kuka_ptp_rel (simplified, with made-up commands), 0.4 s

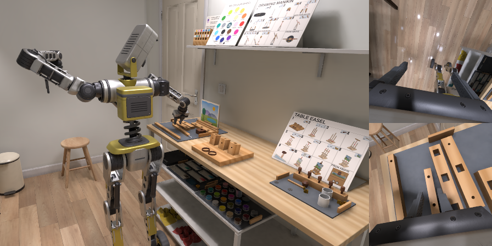R joints 93 11 124 133 132 90 -147, 238 -456 57, 53 -6 -85, -11 -99 0, 34. L joints -21 126 35 106 124 -89 33, 382 315 329, 0 0 -100, 0 -100 0, 110. Torso joints 473. Base. Camera -1332 491 612, 81 -52 -29, -53 -85 3

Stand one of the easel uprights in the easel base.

R: PTP_REL {A1 -1.36, A2 0.98, A3 1.40, A4 -0.46, A5 1.15, A6 0.39, A7 -1.10}
